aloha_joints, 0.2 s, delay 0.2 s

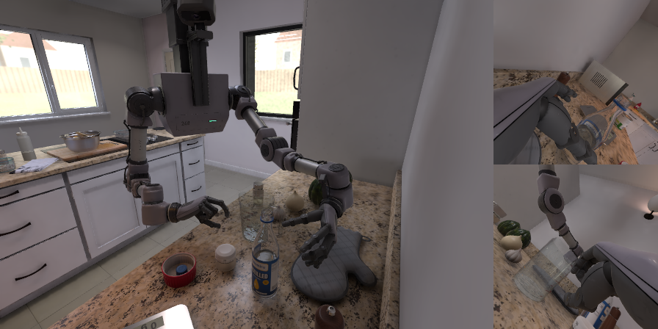R joints -13 9 120 91 -52 -81, 432 -75 1048, 55 64 -54, 19 53 83, 37, tips 15 20 124, 23 73 125, 5 73 126, -11 41 66, -27 37 59. L joints 53 -2 40 74 -70 -3, 688 9 1111, -30 -91 -30, -95 32 -3, 96, tips 15 13 123, 26 -106 124, 5 -106 125, -16 -106 122, -40 -102 103. Torso joints 583. Base. Camera 1023 -336 1467, -81 49 -33, 52 85 0
[0.929, -0.028, 0.706, 1.287, -1.225, -0.059, 1.00, 0.015, 0.013, 0.123, 0.026, -0.106, 0.124, 0.005, -0.106, 0.125, -0.016, -0.106, 0.122, -0.040, -0.102, 0.103, -0.222, 0.153, 2.094, 1.583, -0.911, -1.418, 0.39, 0.015, 0.020, 0.124, 0.023, 0.073, 0.125, 0.005, 0.073, 0.126, -0.011, 0.041, 0.066, -0.027, 0.037, 0.059, 0.583, 0.000, 0.000, 0.000]

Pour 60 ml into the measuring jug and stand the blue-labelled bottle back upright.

done
